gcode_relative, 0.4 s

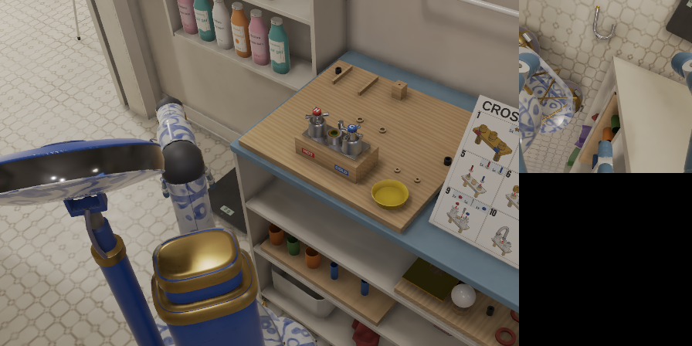R 470 1 604, 0 0 -100, 45 -89 0, 134, tips 0 -75 147, 65 37 147, -65 37 147. Base. Camera -778 -37 1799, 71 -10 -70, -23 -97 -10

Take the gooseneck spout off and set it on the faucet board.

G91 G1 X-0.2 Y0.1 Z-22.9 A0.0 B0.0 C0.0 S134.0
